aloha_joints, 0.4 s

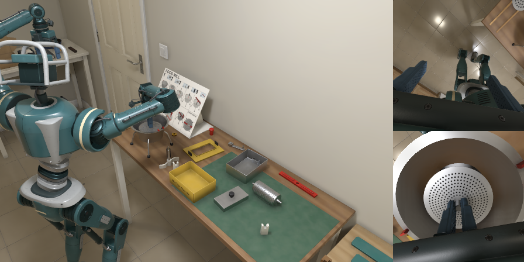R joints 119 52 -124 110 -76 76 -84, 430 -248 130, -1 0 -100, 71 71 -1, 11. L joints -10 145 46 86 147 -110 36, 341 240 484, 0 0 -100, 0 -100 0, 110. Torso joints 407. Base. Camera -796 -984 1020, 78 30 -55, 36 -93 0
[-0.179, 2.533, 0.809, 1.505, 2.560, -1.914, 0.631, 1.00, 2.083, 0.905, -2.156, 1.922, -1.329, 1.321, -1.462, 0.10, 0.407, 0.000, 0.000, 0.000]

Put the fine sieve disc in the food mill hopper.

[-0.179, 2.532, 0.808, 1.506, 2.559, -1.913, 0.631, 1.00, 1.986, 0.894, -2.180, 1.919, -1.413, 1.231, -1.437, 0.00, 0.407, 0.000, 0.000, 0.000]
